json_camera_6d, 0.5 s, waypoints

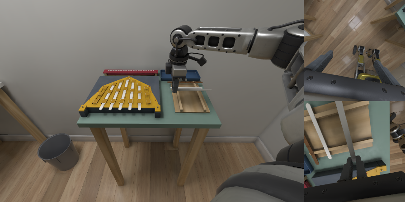R 98 -54 574, 0 75 66, 0 66 -75, 11. L -382 56 81, 0 75 66, 85 -34 39, 110. Base. Head -31 41. Camera 416, 0 -75 -66
{"right": {"position": [0.098, -0.054, 0.574], "rotation": [1.000, 0.000, -0.002, -0.001, 0.657, -0.754], "gripper": 0.011}, "left": {"position": [-0.382, 0.056, 0.081], "rotation": [-0.519, -0.561, 0.645, 0.855, -0.341, 0.391], "gripper": 0.110}, "base": [0.000, 0.000, 0.000], "head": [-0.545, 0.716]}

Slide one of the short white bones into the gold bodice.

{"right": {"position": [-0.042, 0.001, 0.512], "rotation": [0.856, -0.339, 0.392, 0.518, 0.566, -0.642], "gripper": 0.000}, "left": {"position": [-0.382, 0.056, 0.081], "rotation": [-0.519, -0.561, 0.645, 0.855, -0.341, 0.391], "gripper": 0.110}, "base": [0.000, 0.000, 0.000], "head": [-0.544, 0.717]}
